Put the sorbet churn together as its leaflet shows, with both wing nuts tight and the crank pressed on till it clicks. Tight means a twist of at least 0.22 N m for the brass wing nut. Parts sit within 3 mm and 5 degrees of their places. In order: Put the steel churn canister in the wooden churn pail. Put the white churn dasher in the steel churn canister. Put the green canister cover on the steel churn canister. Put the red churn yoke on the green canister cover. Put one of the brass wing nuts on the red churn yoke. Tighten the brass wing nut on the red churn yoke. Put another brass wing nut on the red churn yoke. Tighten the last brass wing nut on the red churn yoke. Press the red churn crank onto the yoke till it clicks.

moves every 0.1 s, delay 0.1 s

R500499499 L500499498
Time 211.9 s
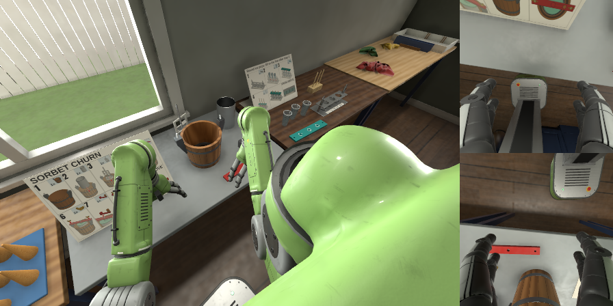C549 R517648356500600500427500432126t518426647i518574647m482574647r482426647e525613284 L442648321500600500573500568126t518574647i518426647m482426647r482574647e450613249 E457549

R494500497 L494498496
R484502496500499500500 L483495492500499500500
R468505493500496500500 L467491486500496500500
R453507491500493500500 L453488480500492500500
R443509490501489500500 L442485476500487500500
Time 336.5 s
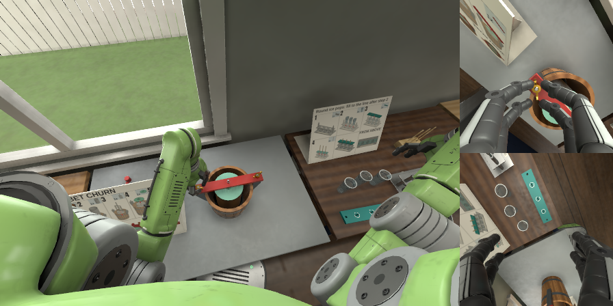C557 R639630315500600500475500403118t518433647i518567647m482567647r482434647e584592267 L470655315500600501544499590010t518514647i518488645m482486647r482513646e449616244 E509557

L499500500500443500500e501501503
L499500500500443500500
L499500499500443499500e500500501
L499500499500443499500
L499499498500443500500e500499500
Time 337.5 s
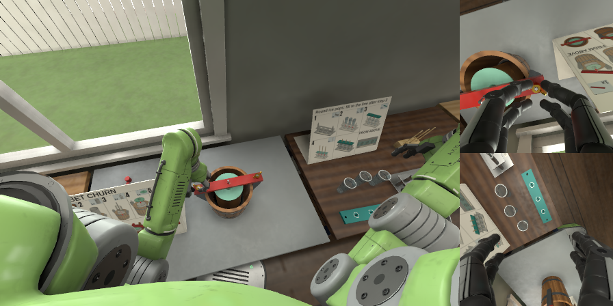C557 R639631315500600500475500403118t518433647i518567647m482567647r482434647e584592267 L470656315500600500400500495011t518514647i518487646m482486647r482514646e450620246 E509557

L498500499500443500500e500499500
L499500499500443500500e500499500
L499500499500447500500e500499500
L499499499500466499500
L499500499500487499500
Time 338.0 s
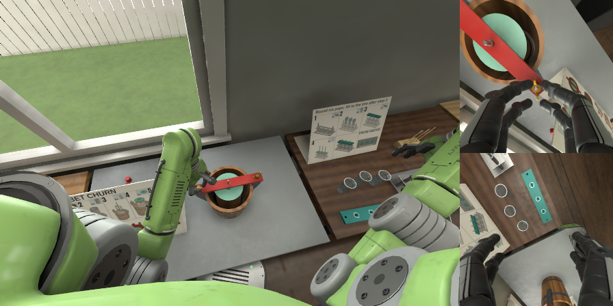C557 R639631315500600500475500403118t518433647i518567647m482567647r482434647e584592267 L470656315500600500452500412011t518514647i518487646m482486647r482514646e450619246 E509557

hold
hold
L499507499501501500500
L499513499500506500500
L499510499500525500500
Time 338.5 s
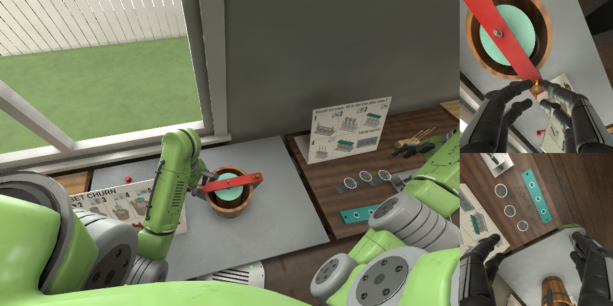C557 R639631315500600500475500403118t518433647i518567647m482567647r482434647e584592267 L470657315501600500462500407011t518514647i518487646m482486647r482514646e450620245 E509557

L499504499500545500500
L499501499500555500500e499487495
L499500499501557500500
L499499499501557500500r500499500e500495498
L499499499500557500500e500501501
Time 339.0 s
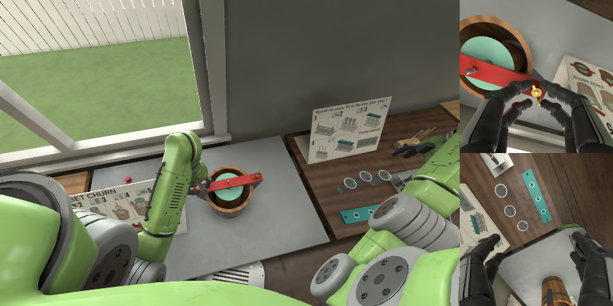C557 R639631315500600500475500403118t518433647i518567647m482567647r482434647e584592267 L470660315500600500409500459012t518514647i518485647m482486647r482515646e449617244 E509557

L499500499500557500500e500501501
L499500499500557500500r500498500e500499500
L499500499500557500500e500500500
L499500499500558500500i500502500r500497500e500501501
L499499499500558500500e500501501
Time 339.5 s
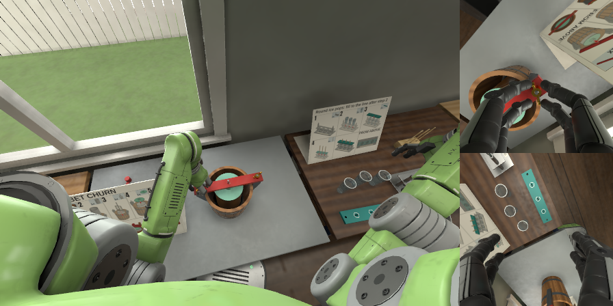C557 R639631315500600500475500403118t518433647i518567647m482567647r482434647e584592267 L470659315500600500418500558013t518514647i518485647m482486647r482515647e449617244 E509557

L499499499500557500500i500502499r500497499e500501500
L499500499501557500500i500502499e500500500
L499500499501557500500e500499499
L499499499500557500500e500499500
L499498499500552500500i500502499e500501502
